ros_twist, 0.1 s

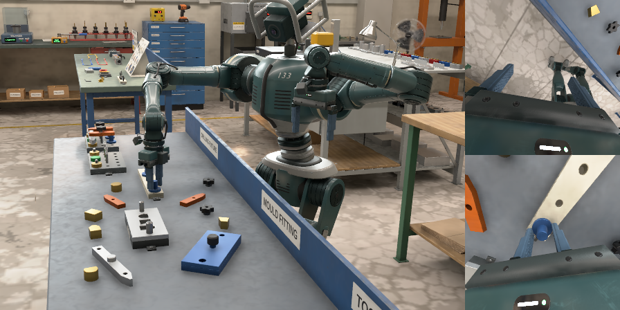R 510 -148 41, 1 1 -100, -96 -29 -1, 37. L 339 359 285, 0 0 -100, 0 -100 0, 110. Base. Camera 1603 1337 666, -67 -69 -27, -72 69 2

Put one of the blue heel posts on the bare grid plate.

right_twist: {linear: {x: 0.000, y: 0.000, z: 0.000}, angular: {x: 0.00, y: 0.00, z: 0.00}}
right_gripper: {position: 0.010}
left_twist: {linear: {x: 0.000, y: 0.000, z: 0.000}, angular: {x: 0.00, y: 0.00, z: 0.00}}
left_gripper: {position: 0.110}
cmd_vel: {linear: {x: 0.000, y: 0.000}, angular: {z: 0.00}}
